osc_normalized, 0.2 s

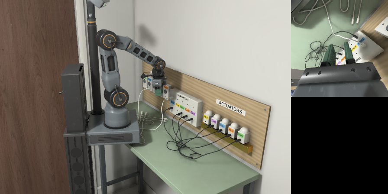R 315 115 250, 7 14 -99, 34 93 15, 27. Base. Camera 69 -1516 837, 9 93 -35, 99 -10 0

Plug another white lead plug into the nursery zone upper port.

[0.001, 0.280, -0.185, 0.048, -0.014, -0.098, 0.44, 0.000, 0.000, 0.000]
